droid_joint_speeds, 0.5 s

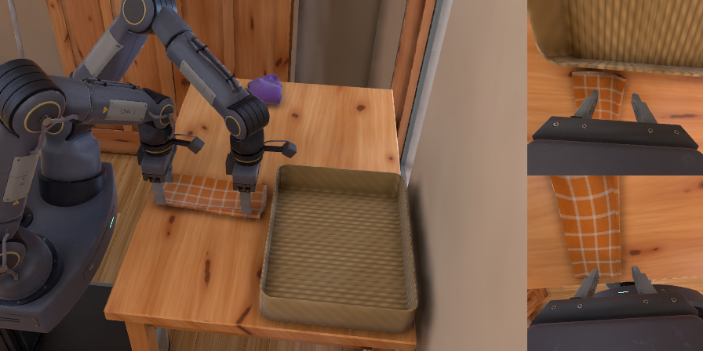R joints -44 35 7 106 -20 55 65, 316 72 852, 0 3 -100, -2 -100 -3, 61. L joints -15 42 11 83 -30 68 37, 508 67 853, 0 3 -100, -1 -100 -3, 61. Torso joints 392. Base. Camera 636 -846 1742, -8 74 -67, 99 11 1

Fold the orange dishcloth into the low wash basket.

[0.01, 0.09, -0.03, 0.06, -0.04, -0.15, 0.03, 0.45, 0.02, 0.07, -0.03, 0.05, -0.03, -0.12, 0.02, 0.45, 0.000, 0.000, 0.000, 0.000]
